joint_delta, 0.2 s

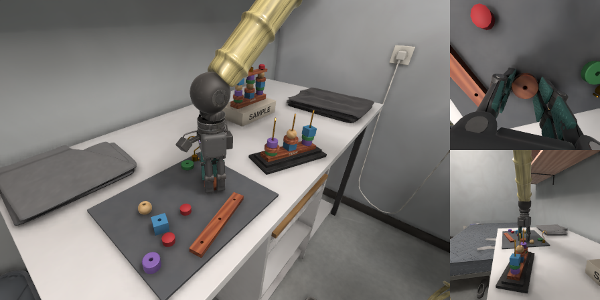R joints 118 11 37 99 -59 -44 18, 728 -13 810, -1 0 -100, 68 -73 0, 42. Torso joints 612. Camera 457 412 1204, 41 -75 -52, -87 -49 1

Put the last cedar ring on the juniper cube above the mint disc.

R512504503505507493496490
